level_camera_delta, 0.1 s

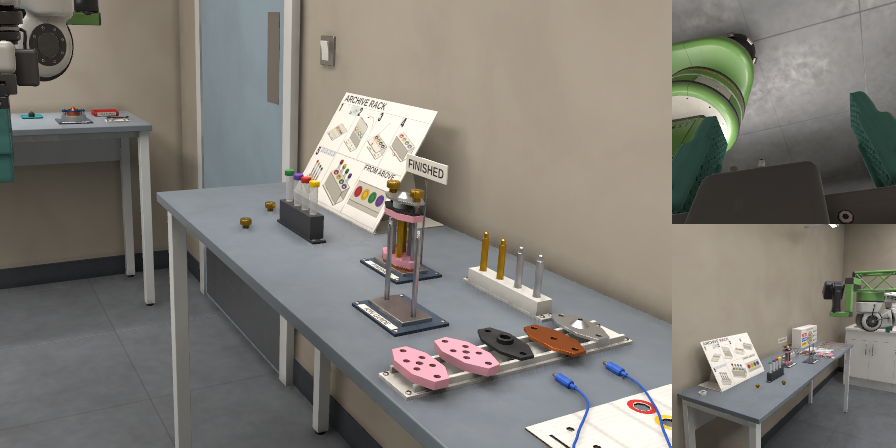R -349 152 733, 0 100 0, 40 0 -92, 94. Base. Camera 1277, 1 27 96, 100 -3 0

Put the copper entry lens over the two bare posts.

R501500500500500500500 B513476500
